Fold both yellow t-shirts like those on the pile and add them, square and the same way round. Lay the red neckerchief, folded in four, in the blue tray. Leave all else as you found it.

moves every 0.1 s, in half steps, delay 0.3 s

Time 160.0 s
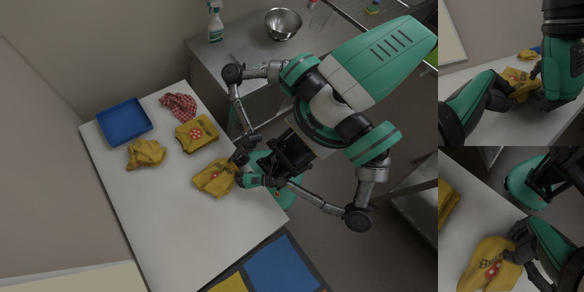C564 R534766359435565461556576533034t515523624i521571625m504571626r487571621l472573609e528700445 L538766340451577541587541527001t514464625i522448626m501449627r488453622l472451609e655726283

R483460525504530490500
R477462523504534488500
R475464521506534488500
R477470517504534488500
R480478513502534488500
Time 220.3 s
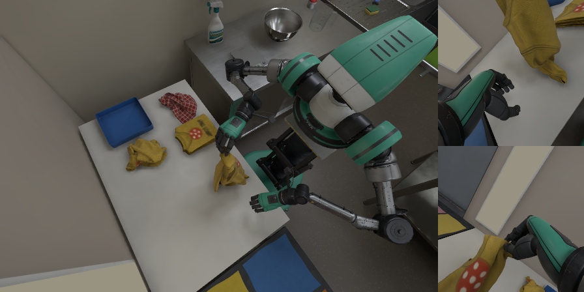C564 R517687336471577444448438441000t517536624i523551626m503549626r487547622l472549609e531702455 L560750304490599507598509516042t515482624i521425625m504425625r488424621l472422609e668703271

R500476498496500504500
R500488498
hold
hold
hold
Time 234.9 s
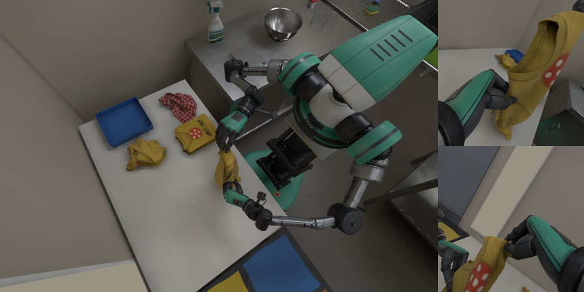C564 R516679335468574441451433444000t517536624i523551626m503549626r487547622l472549609e530701452 L527726321497549587600502502000t514460625i521449626m503450626r487453622l473451609e637715279

R488488498500502502500 L517448455474490515500
R486486496500502502500 L513448458474490515500
R484486495500504502500 L509450460474490515500
R482488495 L507450460474488515500
R482488495 L505450462474488515500
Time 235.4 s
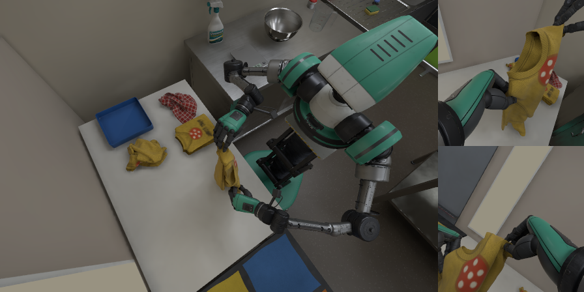C564 R514677335466574442450433444000t517536624i523551626m503549626r487547622l472549609e529700451 L530716311484564575599514509000t514460625i521449626m503450626r487453622l473451609e645708273

R482486493500502502500 L503448464474490515500
R480486493 L499450468474490515500
R478488493500504502500 L497450468474486515500
R478488493 L495448470474484513500
R476488491500502502500 L493446470476482511500e504468492
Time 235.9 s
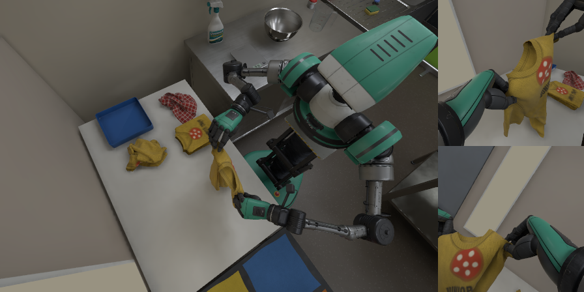C564 R509673333463574443450433445000t517536624i523551626m503549626r487547622l472549609e528698447 L532702299467577554594531514000t514459625i521449626m503450626r487453622l473451609e651700269

R472486489500502502500 L489444472478482511500
R470484487498502502500e496488486 L485442470478480511500
R467484485498502502500 L481440469478480511500
R463486483498502502500 L477440469478480511500
R461488483498504502500 L475444469476478511500
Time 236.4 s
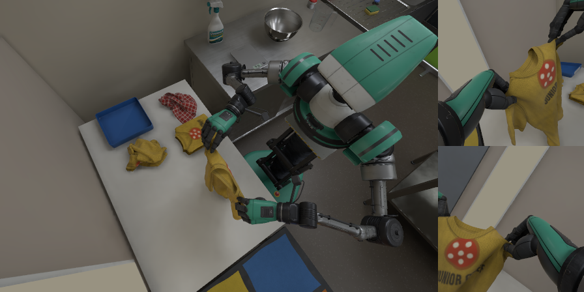C564 R502670330461573444450433446000t517536624i523551626m503549626r487547622l472549609e527696443 L529688290452582530587544519000t514459625i521449626m503450626r487453622l473451609e651692268

R459488481 L471448469476478511500
R457488479498502502500 L467454471478478511500
R455490479 L465462471478480511500
R455492479500504502500 L463468471478480511500
R455494477 L461476471484484509500
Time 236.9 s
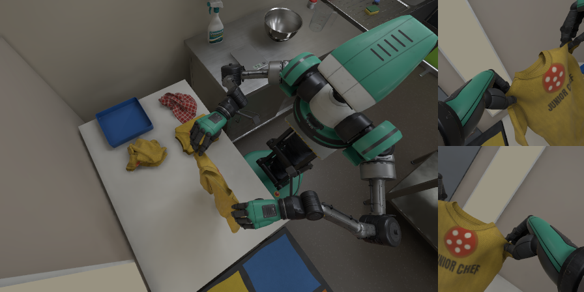C564 R492667325459572444449431448000t517536624i523551626m503549626r487547622l472549609e526695437 L522673281441581503579557525000t514459625i521449626m503450626r487453622l473451609e643688268

R453494474498502502500 L459480469490490506500
R449498470 L455484465492494506500
R445496470e497482468 L449484466492494506500
R443496468 L445488466492494504500e457486517
R443496466 L443490466494494504500e457484519
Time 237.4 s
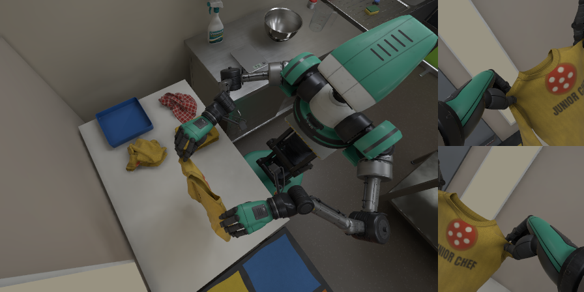C564 R480666318458572445449431449000t517536624i523551626m503549626r487547622l472549609e525693429 L511666272436575484571565527000t514459625i521449626m503450626r487453622l473451609e632686271

R447498468 L447490466494494506500
R451500472 L453496472494496504500
R461498477500502502500 L463496477496496504500
R475498485 L475496485
R488498494 L488498492498498502500
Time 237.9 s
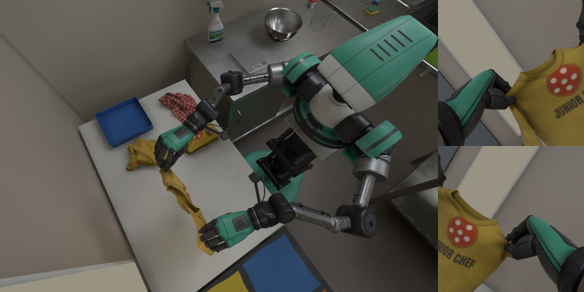C564 R466666309458572445449431448000t517536624i523551626m503549626r487547622l472549609e525687418 L497663263435572477567569526000t514459625i521449626m503449626r487453622l473451609e621683276

hold
R500498502
hold
hold
hold
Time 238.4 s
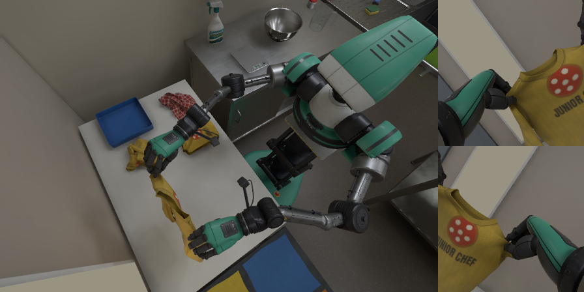C564 R461666306457572445449431449000t517536624i523551626m503549626r487547622l472549609e526685415 L492663260434571474566571526000t514459625i521449626m503449626r487453622l473451609e618682278

hold
hold
hold
hold
hold
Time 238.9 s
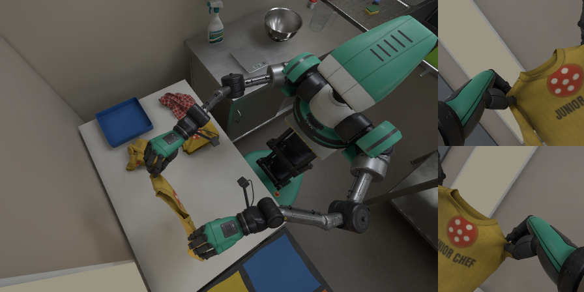C564 R461666306457572445449431449000t517536624i523551626m503549626r487547622l472549609e526686415 L492663260434571474566571526000t514459625i521449626m503449626r487453622l473451609e618682278

hold
hold
hold
hold
hold
